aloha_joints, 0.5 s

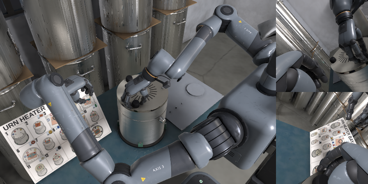R joints 103 33 -86 115 70 -49 55, 429 198 285, 0 -1 -100, 49 87 -1, 34, tips 16 21 123, 26 72 125, 6 72 124, -13 42 60. L joints 26 63 17 92 116 -99 -47, 523 366 373, 10 -33 -94, -26 90 -35, 20, tips 17 -29 123, 25 -65 125, 6 -65 124, -14 -66 121. Torso joints 622. Base. Camera -51 625 991, 52 -48 -70, -67 -74 0
[0.452, 1.100, 0.292, 1.606, 2.017, -1.728, -0.826, 0.21, 0.017, -0.029, 0.123, 0.025, -0.065, 0.125, 0.006, -0.065, 0.124, -0.014, -0.066, 0.121, 1.790, 0.579, -1.509, 2.008, 1.229, -0.854, 0.954, 0.35, 0.016, 0.021, 0.123, 0.026, 0.072, 0.125, 0.006, 0.072, 0.124, -0.013, 0.042, 0.060, 0.622, 0.000, 0.000, 0.000]

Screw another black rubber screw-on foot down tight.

[0.448, 1.097, 0.291, 1.604, 2.014, -1.727, -0.832, 0.21, 0.017, -0.028, 0.124, 0.025, -0.065, 0.125, 0.006, -0.065, 0.124, -0.015, -0.065, 0.121, 1.554, 0.451, -1.196, 1.696, 1.851, -1.047, -0.413, 0.37, 0.017, 0.021, 0.124, 0.026, 0.073, 0.125, 0.006, 0.073, 0.125, -0.013, 0.041, 0.066, 0.625, 0.000, 0.000, -0.001]
